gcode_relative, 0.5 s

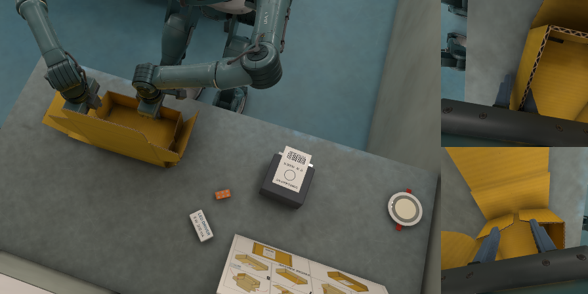R 539 -114 86, 0 1 -100, -99 -11 0, 53. L 441 32 16, 1 0 -100, 99 11 1, 13. Base. Camera 802 394 1080, -30 -13 -95, -39 92 0

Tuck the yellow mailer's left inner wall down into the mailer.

T1 G91 G1 X0.0 Y0.0 Z0.0 A0.0 B0.0 C0.0 S52.2
T2 G91 G1 X1.4 Y1.2 Z45.4 A0.1 B-0.1 C-0.5 S15.7
